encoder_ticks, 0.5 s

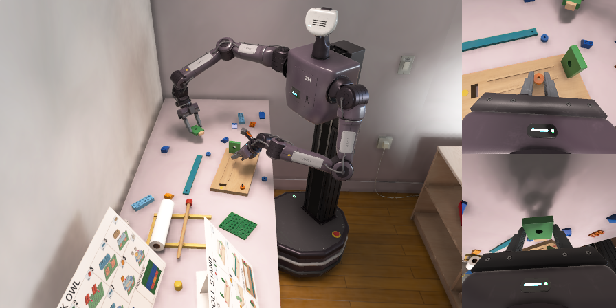R joints 95 63 -124 63 -69 45 -10, 461 -437 72, -10 49 -86, -98 -20 0, 56. L joints 10 16 -40 110 -46 -46 -145, 414 -112 74, 33 -66 -67, -90 -44 0, 20. Torso joints 699. Base. Camera 1196 1118 1177, -42 -68 -60, -85 53 -1
3127,2759,640,2769,1259,2555,1930,56,2164,2225,1592,3295,1520,1526,396,20,699,0,0,2048

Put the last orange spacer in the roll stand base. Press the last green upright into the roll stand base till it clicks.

3127,2758,640,2768,1259,2555,1930,46,2131,2255,1549,3367,1388,1579,392,0,700,0,0,2048
